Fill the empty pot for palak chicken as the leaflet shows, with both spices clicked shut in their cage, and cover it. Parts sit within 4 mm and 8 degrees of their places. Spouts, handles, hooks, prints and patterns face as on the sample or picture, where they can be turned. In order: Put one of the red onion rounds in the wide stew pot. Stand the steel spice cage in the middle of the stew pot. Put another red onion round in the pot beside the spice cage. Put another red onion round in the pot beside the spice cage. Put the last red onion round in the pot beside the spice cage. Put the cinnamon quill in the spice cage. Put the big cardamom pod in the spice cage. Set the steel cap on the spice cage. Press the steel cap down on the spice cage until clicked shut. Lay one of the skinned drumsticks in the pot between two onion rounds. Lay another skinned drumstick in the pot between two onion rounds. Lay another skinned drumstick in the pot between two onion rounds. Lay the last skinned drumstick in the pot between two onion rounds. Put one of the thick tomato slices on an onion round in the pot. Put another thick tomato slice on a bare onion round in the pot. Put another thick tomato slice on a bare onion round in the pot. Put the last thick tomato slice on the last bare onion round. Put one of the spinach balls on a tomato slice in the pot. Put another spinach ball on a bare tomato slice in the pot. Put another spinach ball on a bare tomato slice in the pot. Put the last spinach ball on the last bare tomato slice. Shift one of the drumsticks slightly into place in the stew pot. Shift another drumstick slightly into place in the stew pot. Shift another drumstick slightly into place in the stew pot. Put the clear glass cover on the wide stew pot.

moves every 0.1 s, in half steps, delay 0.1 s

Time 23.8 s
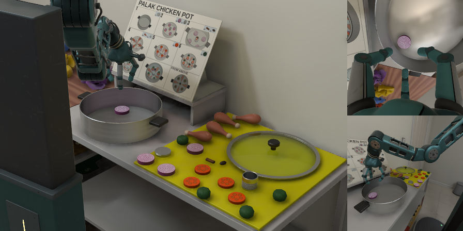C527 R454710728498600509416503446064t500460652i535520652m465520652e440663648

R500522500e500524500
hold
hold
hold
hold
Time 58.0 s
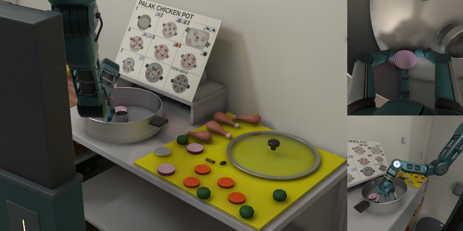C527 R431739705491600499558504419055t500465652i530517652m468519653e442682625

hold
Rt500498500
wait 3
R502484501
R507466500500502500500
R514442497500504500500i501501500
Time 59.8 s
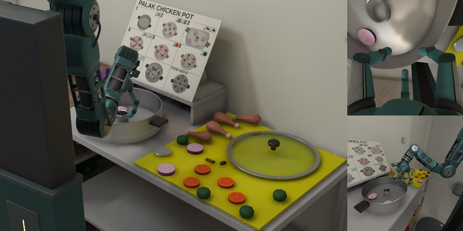C527 R457717677494600500536502407068t500458652i537521652m463521653e445688604

R562500418498530496500
R563500419498532496500
R563502419498534496500
R564504417498536496500
R564504417498540496500
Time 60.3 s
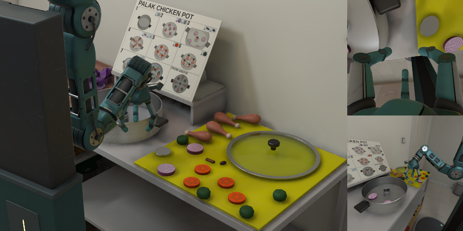C527 R474717654497600501508501400068t500458652i537521652m463521653e440690591

R563508419498542496500
R563512419498542496500
R561522422498540496500
R555530428498538496500
R542534446499528497500
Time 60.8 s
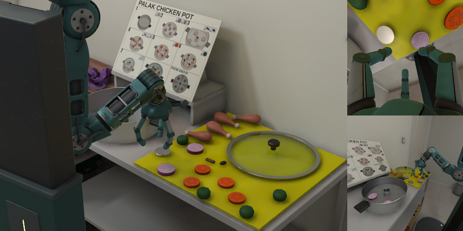C527 R491720631499600501470500405068t500458652i537521652m463521653e433689587

R527530467499518497500
R513518487
R504506498498502499500
hold
R500500500
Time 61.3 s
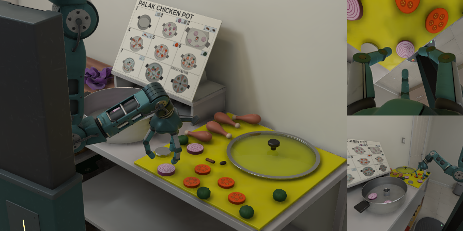C527 R498726623500600500456500410068t500458652i537521652m463521653e430689588

hold
hold
R500520500
R500540500
R500548500
R503544499
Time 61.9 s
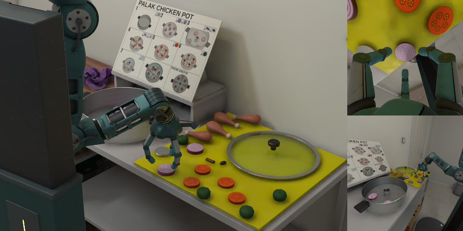C527 R498732623500600500456500410068t500458652i537521652m463521653e429689587

R501534498
R500522500
R500512500
hold
hold
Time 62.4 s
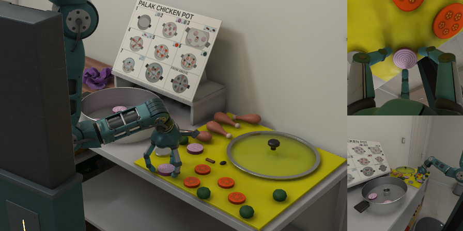C527 R498739623500600500456500410068t500458652i537521652m463521653e428689587

Rt500502500i498499500m503499500
Rt500508500i493496500m507496500
Rt500512500i490494500m511494500
Rt500508500i494496500m507496500
Rt500502499i497498499m504497498
Rt500505498i492496498m508495497
Rt500506498i491495497m510495497
hold
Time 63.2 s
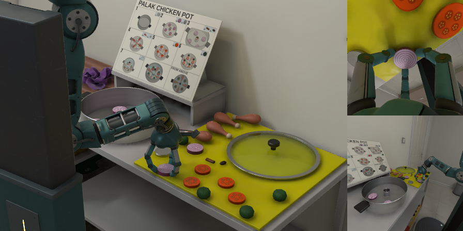C527 R498739623500600500456500410054t500465652i531518652m469518652e428689587

hold
hold
R499484502
R497466505
R489450519498494499500
R478440536497486501500
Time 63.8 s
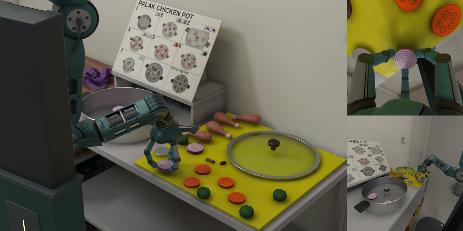C527 R497734624500600500456500410052t500466652i530517652m470517652e428689587

R465444558497478501500
R457456575497472501500
R452466583497470501500
R451470585497470501500
R448476585496470502500
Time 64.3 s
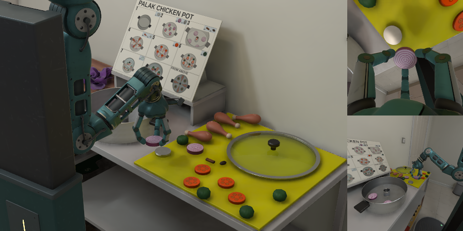C527 R486721642501600497479497402052t500466652i529517652m470517652e435689587

R448480585496470502500
R448482585496468502500
R447486587496470502500
R447490587498474503500
R447494587498478503500
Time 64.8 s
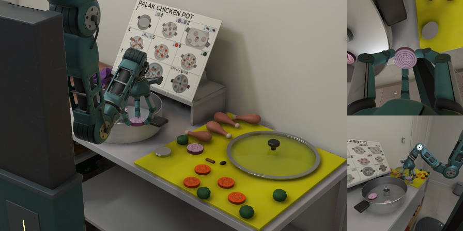C527 R473716664502600493505493400052t500466652i529517652m470517652e445689600

R448498585499488502500
R451498580499496502500
R463500562499500502500
R475500541500502500500
R490500520
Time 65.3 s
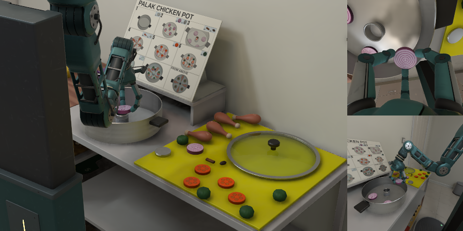C527 R459715686501599490515490402051t500466652i529517652m470517652e446685616

hold
R501498498
hold
R500500500
Ri494495498m507494497
